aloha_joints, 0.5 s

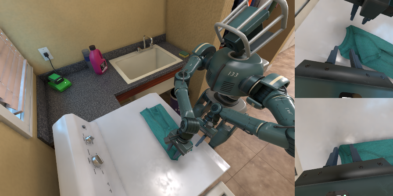R joints 90 -23 -90 38 -109 82 56, 561 158 996, 34 -3 -94, 10 -99 7, 36. L joints 111 41 -124 139 -139 80 121, 424 165 988, 70 9 -71, 18 -98 6, 36. Torso joints 413. Base. Camera 761 367 1686, -29 -64 -71, -87 48 -8
[1.929, 0.710, -2.167, 2.431, -2.429, 1.405, 2.109, 0.33, 1.576, -0.408, -1.567, 0.657, -1.896, 1.438, 0.974, 0.33, 0.413, 0.000, 0.000, 0.000]

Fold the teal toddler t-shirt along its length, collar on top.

[1.928, 0.701, -2.164, 2.429, -2.424, 1.409, 2.112, 0.33, 1.576, -0.395, -1.566, 0.676, -1.896, 1.438, 0.981, 0.33, 0.413, 0.000, 0.028, 0.000]
